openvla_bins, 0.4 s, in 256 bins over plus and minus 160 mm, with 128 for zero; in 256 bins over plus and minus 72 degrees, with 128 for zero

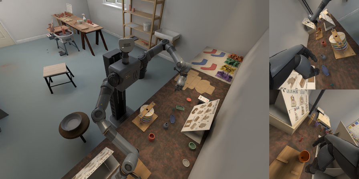R -100 612 734, -1 69 72, -80 43 -42, 48, tips 17 3 124, 27 90 125, 6 44 75, -13 41 67. L 405 -5 1080, -3 70 72, 34 -67 66, 11, tips 17 -27 123, 25 -66 125, 6 -44 75, -13 -40 66. Base. Camera 1859, 4 -69 -72

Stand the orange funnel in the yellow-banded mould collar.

116 155 145 127 137 137 127 128 128 128 128 128 128 128 128 128 128 128 128 128 129 129 128 128 128 30 128 128 128 128 128 128 128 128 128 128 128 128 128 128 128
